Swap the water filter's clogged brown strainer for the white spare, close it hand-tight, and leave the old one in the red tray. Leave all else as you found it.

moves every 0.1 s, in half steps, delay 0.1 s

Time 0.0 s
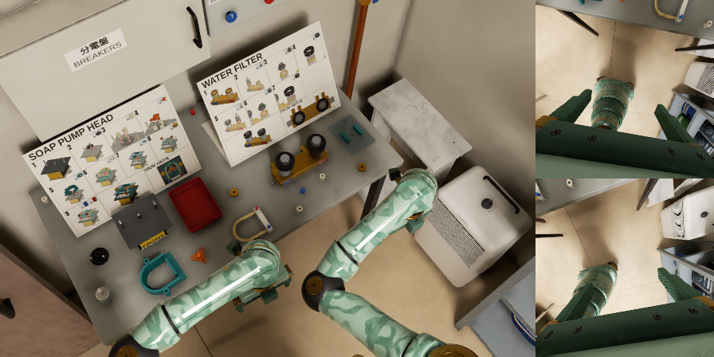C561 R577812385500600500587500549110e528785340 L495808344500600499588500548110e438756300

hold
R502498499
R504496500501502497500
R510494501501504495500
R517492501500506493500 L501498497
R523488503501510490500
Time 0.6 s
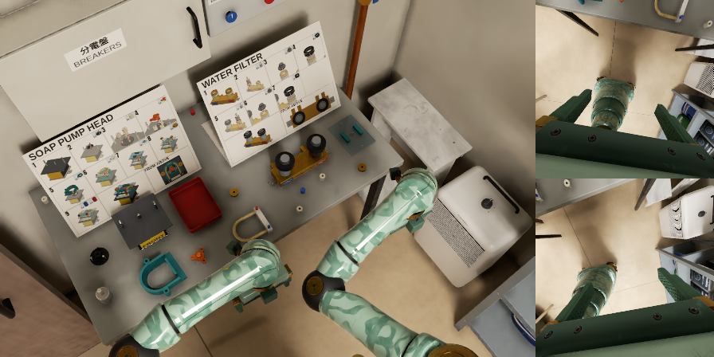C561 R578811385502600501588498547110e528786340 L495808344500600499588500548110e438757300

R530482503503514486500
R534476503505516481500
R539472502505518478500
R543468502506520475500
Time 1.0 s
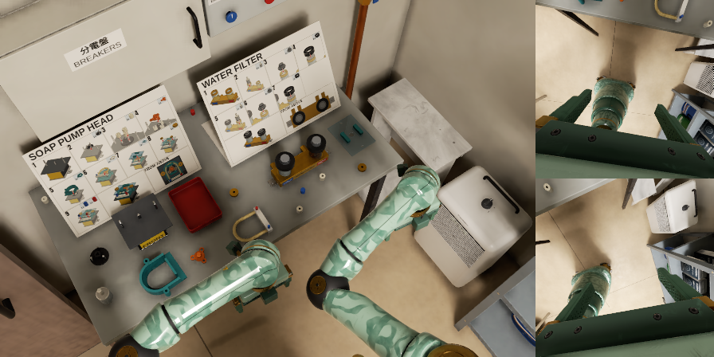C561 R584808386512599502591488539110e531788342 L495808344500600499588500548110e438756300

R546462503507522473500
R548458502509524469500
R547452500512526465500
R546446498515528463500
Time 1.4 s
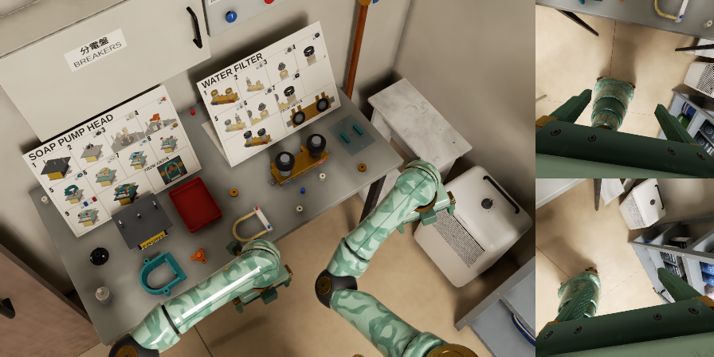C561 R594800386532595503592468522110e536793344 L495808344500600499588500548110e438756300

R543440498519528458500
R537434496522528454500
R530430496523528453500
R520428495526526450500
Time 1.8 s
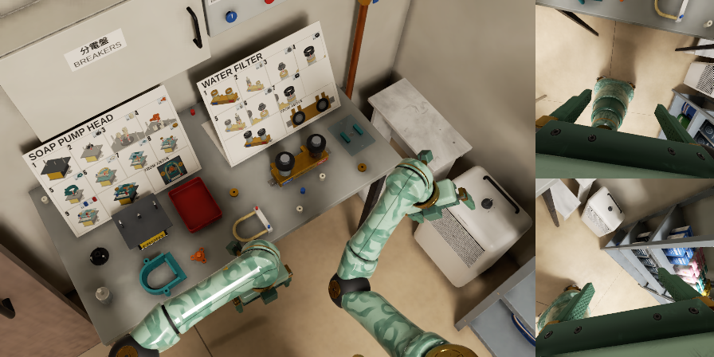C561 R602787386560580505580440498110e544800345 L495808344500600499588500548110e438756300

R509426492530524445500
R497426490536520443500
R484428489539516441500e560538492
R469434488542512438500e561536489
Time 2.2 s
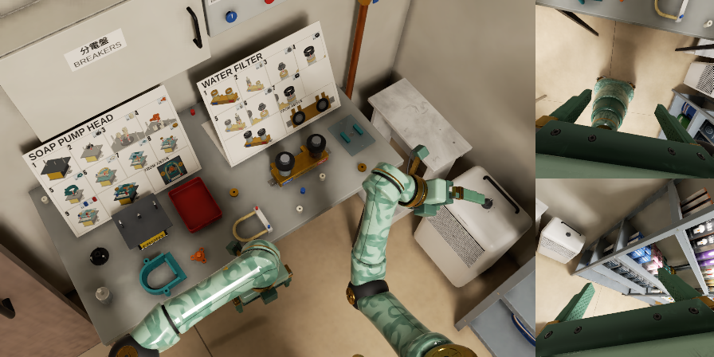C561 R604771384587550506549418469110e556808345 L495808344500600499588500548110e438756300

R453440488540506434500
R442448486527496428500
R432452480496494416500e594530486
R425456475456504403500e606520486
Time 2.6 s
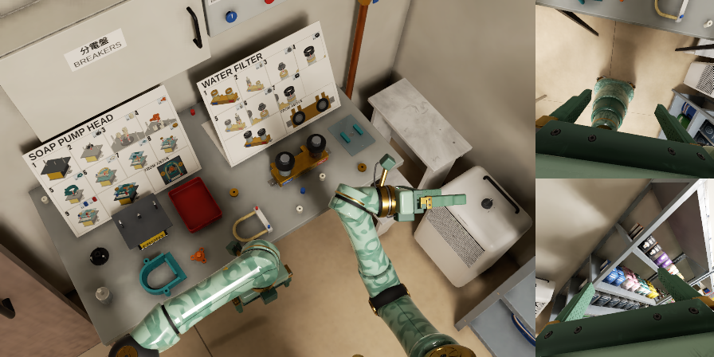C561 R595759382599501510506416446110e570815343 L495808344500600499588500548110e438756300

R421466473427524397500e608510486
R422482475420544401500e602500488
R421496473425560405500e594492490
R426506470437572414500e583486490
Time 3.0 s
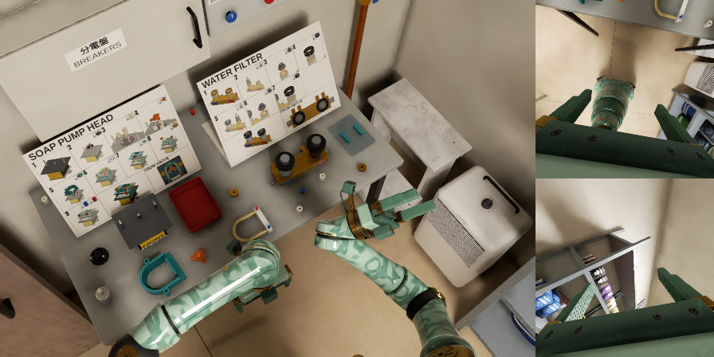C561 R578752377579440513441420489110e592818340 L495808343500600499588500548110e438757300

R433510466448582421500e571484490
R439510464462588429500e560482492
R444510461474594437500e552482494
R448514459484598442500e548480494
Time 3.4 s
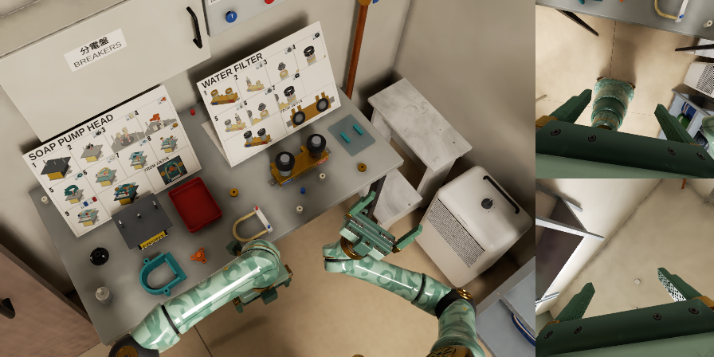C561 R563754370541409509422470555110e607815337 L495808343500600499588500548110e438756300

R449518458491600447500e546480496
R451524457502602450500e544478495
R450532455512602451500e542474496
R442544451529604448500e547464500
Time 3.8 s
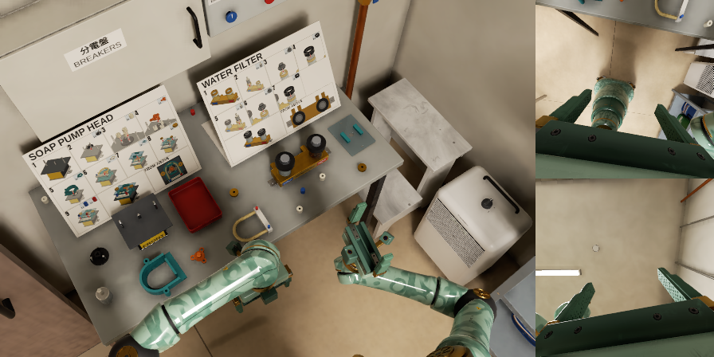C561 R552758361507400499474498596110e616811336 L495808343500600499588500548110e437757300

R425564433568594431500e555440514
R416586427596546412500e556414532
R436588440586486406500e538410540
R462572455553452414500e515428537
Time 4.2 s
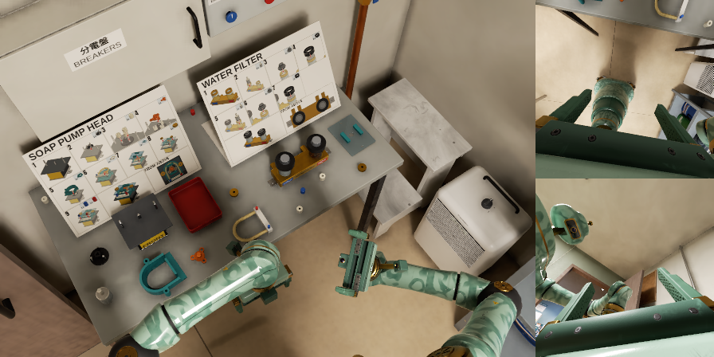C561 R537772348454417468522454586110e627799338 L495808343500600499588500548110e437757300

R478556460530446421500e499448533
R486554462520450420500e494458529
R496554470516458418500e493460527
R501558478513466417500e491466524
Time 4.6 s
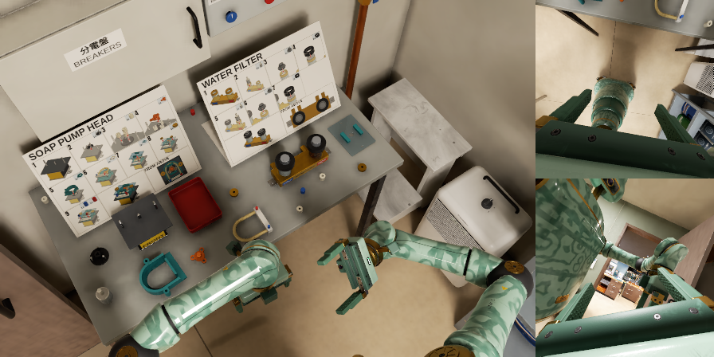C561 R531787339437467430459438566110e628788345 L495808343500600499588500548110e438756300

R506560487512474416500
R512562493514482415500
R517560501514490415500
R520560509515498416500
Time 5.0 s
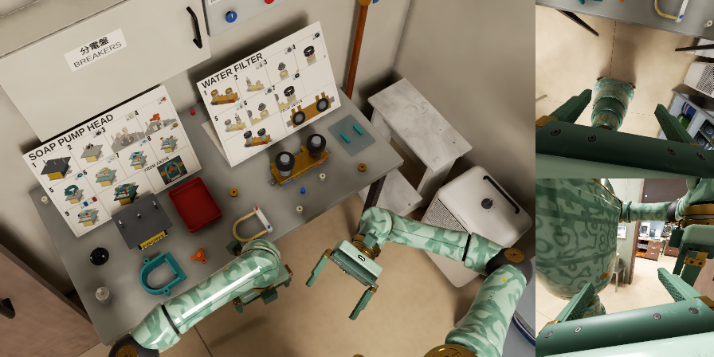C561 R532800336446511417418472550110e626781350 L495808344500600499588500548110e438756300

R521556520517506420500
R525552529518514421500
R524546537521520427500
R524540544524526432500
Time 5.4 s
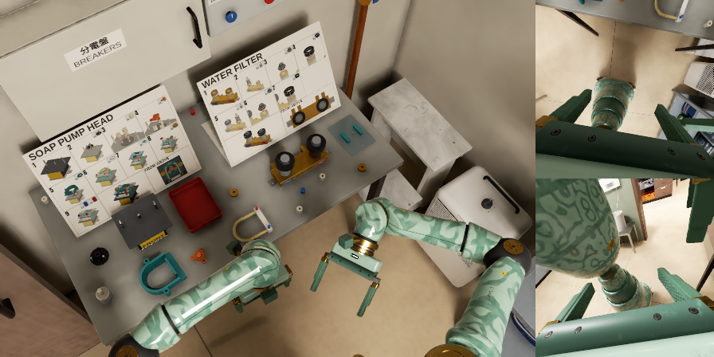C561 R537812341461550423417517553110e624775353 L495808344500600499588500548110e438756300

R524534548526530438500e493470511
R525528553527534444500e495468510
R525520557528536450500e493474509
R525514557527538456500e497474507
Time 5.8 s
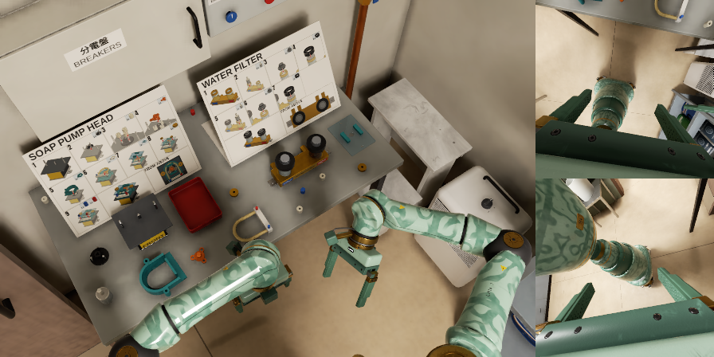C561 R542820351475577442445538574110e623770356 L495808344500600499588500548110e438756300

R522510557526538461500
R521504555527536467500
R520500553526536470500
R518496550525534476500e499478503
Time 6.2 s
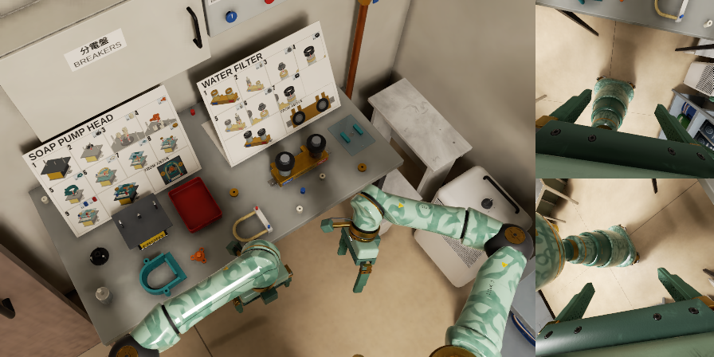C561 R547822364486592465480532592110e622765357 L495808344500600499588500548110e438756300

R516494546524532481500
R514492543523530484500
R513492537520528486500
R512490532519524489500
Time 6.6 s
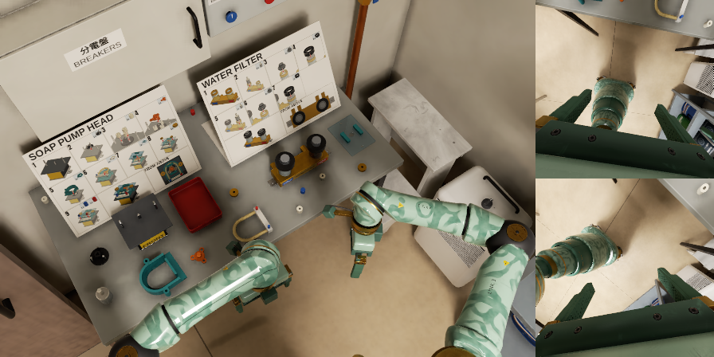C561 R551821374494599484508516598110e622762357 L495808344500600499588500548110e438756300

R509492527515520491500e497488502
R509492523513516495500e498486501
R506492517511512496500
R505494513508508498500
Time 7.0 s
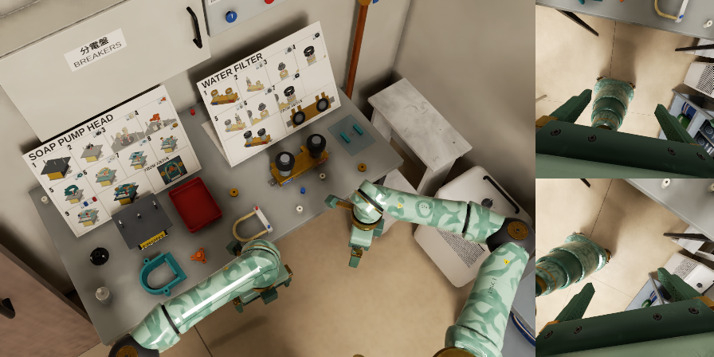C561 R553819381499600496524504597110e621759358 L495808344500600499588500548110e438756300

R502496508503506498500
hold
hold
hold
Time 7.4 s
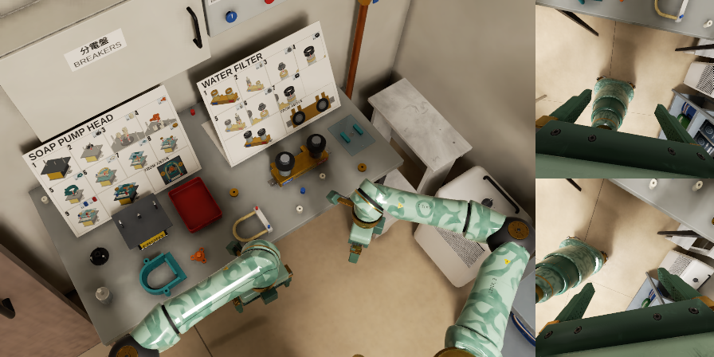C561 R554819383500600500529500596110e621759358 L495808344500600499588500548110e438756300

hold
R501498497
hold
R501498497
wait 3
B501499500
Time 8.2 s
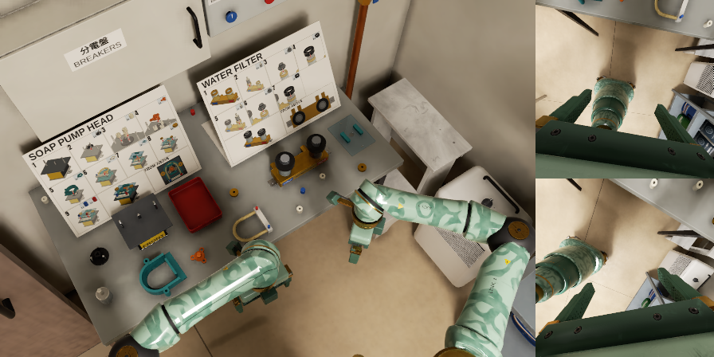C561 R554818382500600500529500596110e621759358 L495808344500600499588500548110e438756300

B503497500
B505495500
B507492500
B510489500
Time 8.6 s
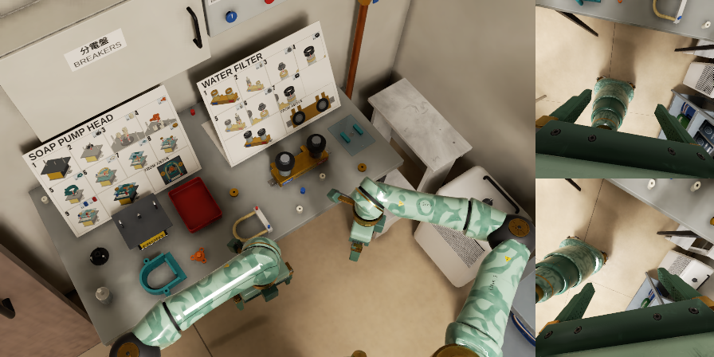C561 R554818385500600500529500596110e622759359 L496808346500600499588500548110e438756301

B512487500
B514485500
B516483500
B518481500
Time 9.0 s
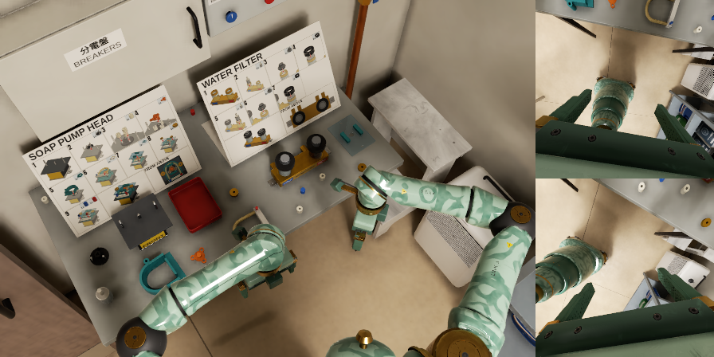C561 R557818392500600500529500596110e624759366 L498808353500600499588500548110e440756308

B520479500
B522476500
B523475500
B524474500
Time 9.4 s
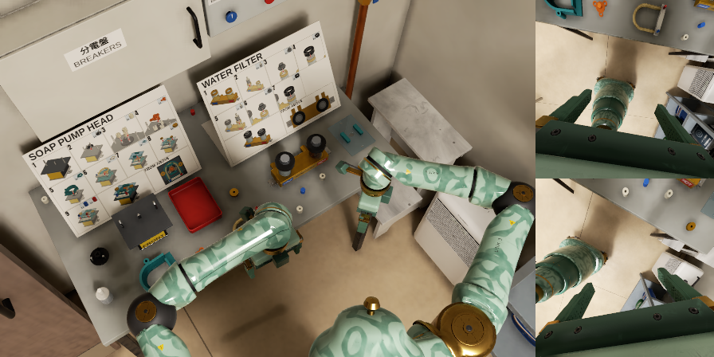C561 R561818404500600500529500596110e628759378 L502808365500600499588500548110e444756320

B526472500
B527471500
B528470500
B528469500
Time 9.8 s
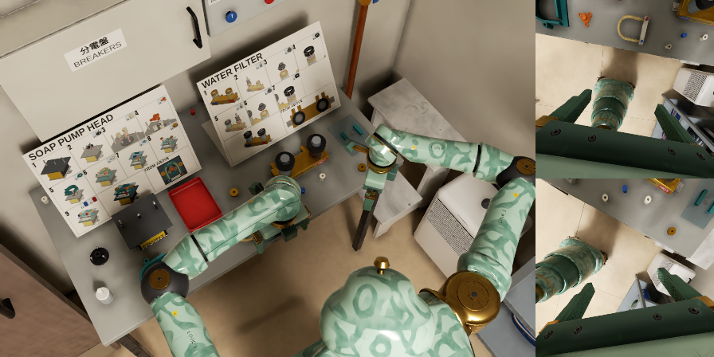C561 R566818420500600500529500596110e633759393 L507808381500600499588500548110e449756335

B529469500
B529469500
B529469499
B529469500
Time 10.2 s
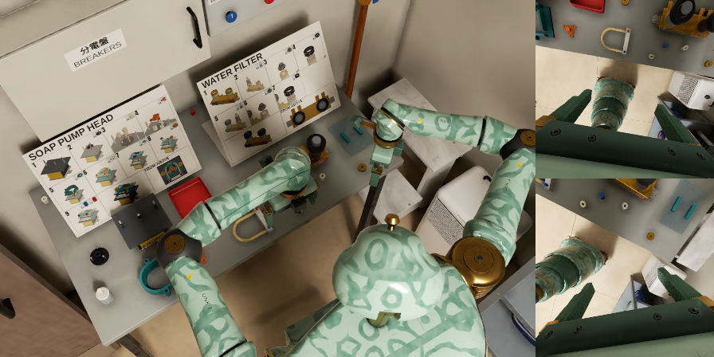C561 R571818437500600500529500596110e638759410 L513808398500600499588500548110e454756352

B529469500
B528469500
B528470500
B526472500
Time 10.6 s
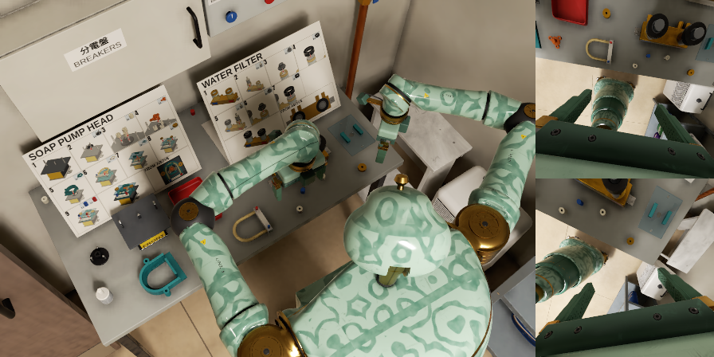C561 R577818454500600500529500596110e644759427 L519808415500600499588500548110e460756369

B526472500
B525473500
B523475500
B521477500
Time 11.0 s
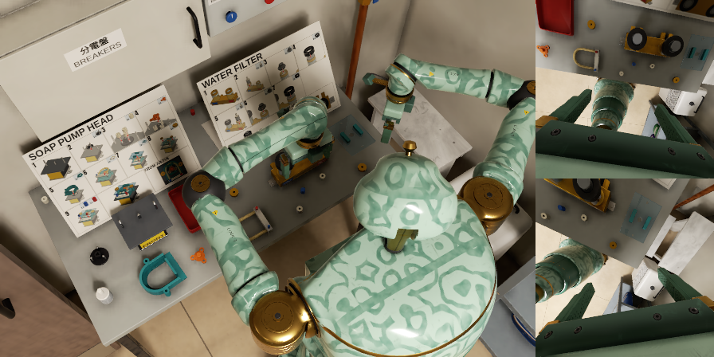C561 R582818470500600500529500596110e649759443 L523808431500600499588500548110e465756385

B520479500
B518481500
B516483500
B514485500
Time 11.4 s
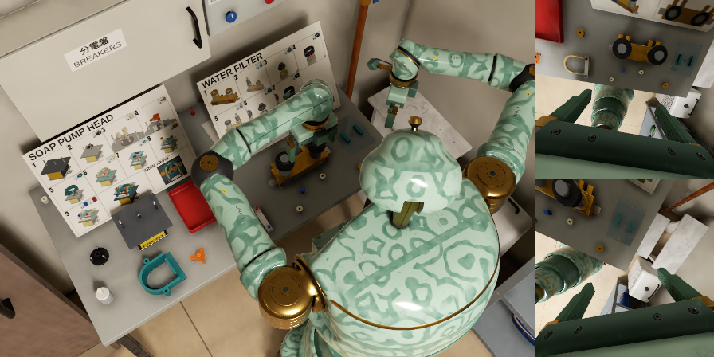C561 R585819481500600500529500596110e653759455 L527808442500600499588500548110e469756397

B512487500
B510489499
B508492499
B505495500
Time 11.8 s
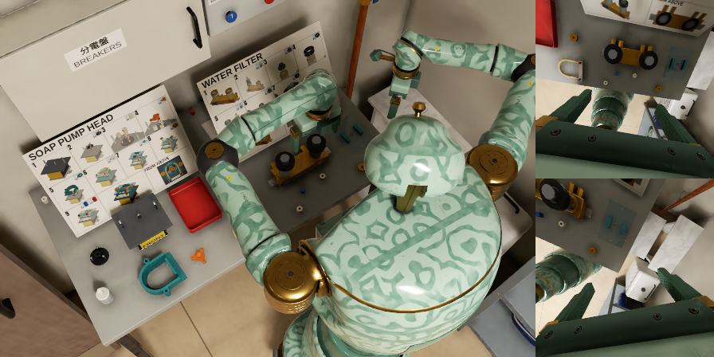C561 R588818488500600500529500596110e655759462 L529808449500600499588500548110e471756404

B503497500
hold
hold
hold
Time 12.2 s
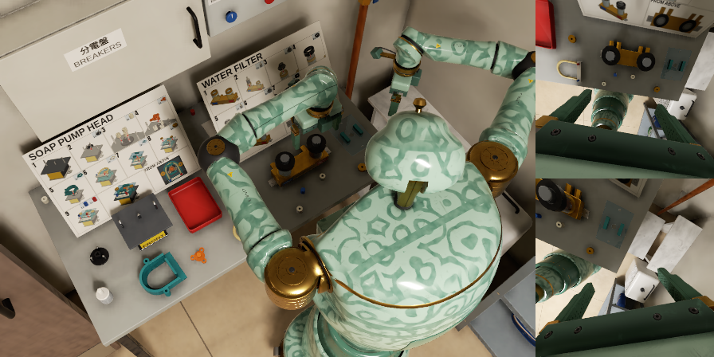C561 R588818489500600500529500596110e656759464 L530808450500600499588500548110e472756406

R490502495500502500470 L490504495
R475506489500506500500 L477510488
R459512483502508499500 L461516481
R444516477502508499500 L447522474
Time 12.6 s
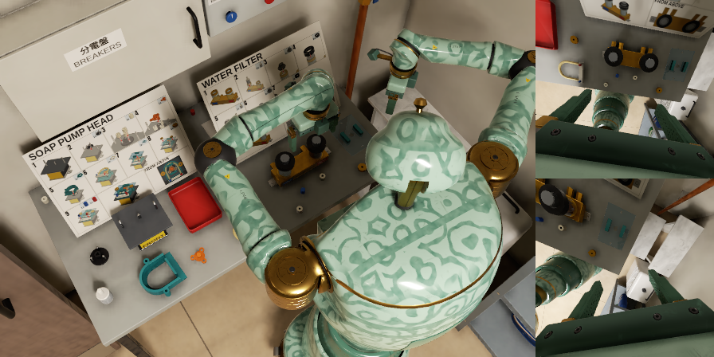C561 R585819488500600500531500595080e654759465 L527810449500600499588500548110e470757405

R429522471500506500500 L431530467
R418526468500506500500 L422536463e438534447
R411528465500508500500 L414538461e438540439
R407528462500508500500 L413538459
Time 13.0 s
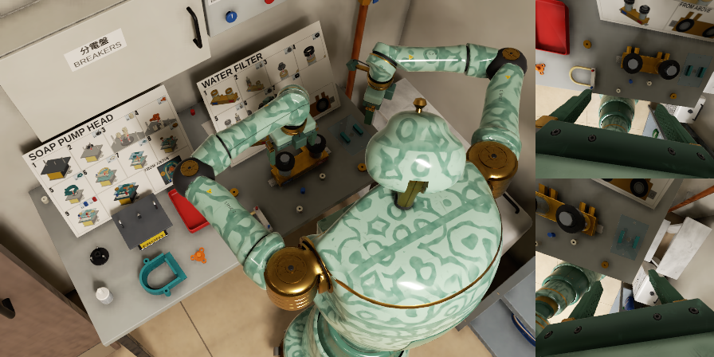C561 R569824482501600500536500593080e642763470 L512816442500600499588500548110e458762396

R409528461500506500500 L413538459
R409528461501506502500 L418536461
R412530462501506502500 L427532464
R416530464500508500500 L440526471
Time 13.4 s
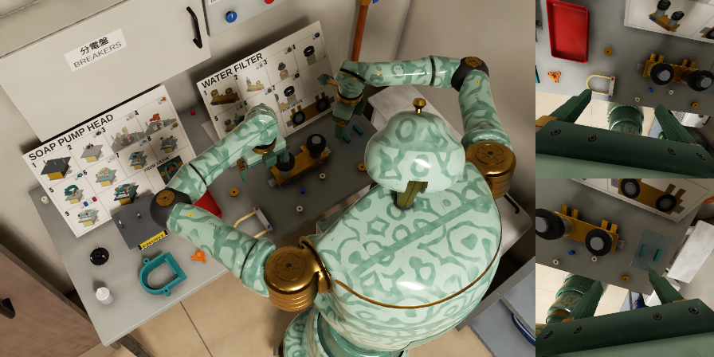C561 R550831474500600500541500591080e624774473 L494824434501600499588500548110e446769381

R425524468500508500500 L457518479
R437520473501506502500 L470512485
R456514482501506502500 L486506492
R469510488501506502500
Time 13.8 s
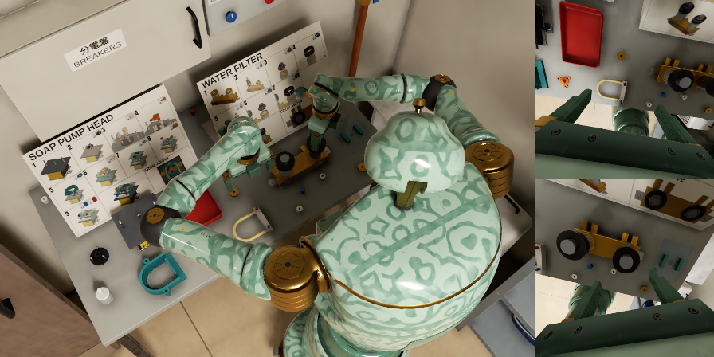C561 R534836468500600500546500589080e608786469 L485828430501600499588500548110e441772372

R484504493
hold
R502500499500500500500
hold
hold
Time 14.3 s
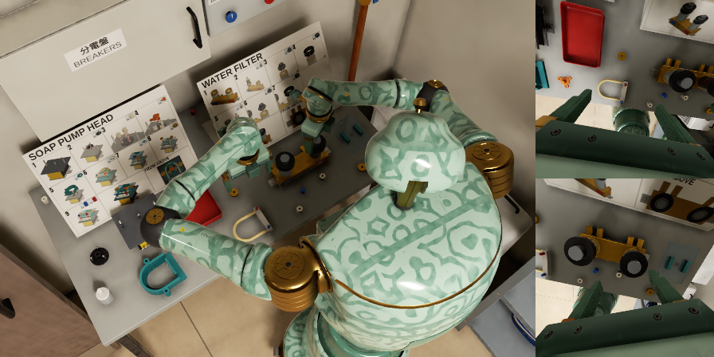C561 R531837467500600500548500588080e604790467 L485828430500600499588500548110e441772372

R500498500
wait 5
R501500502
hold
hold
hold
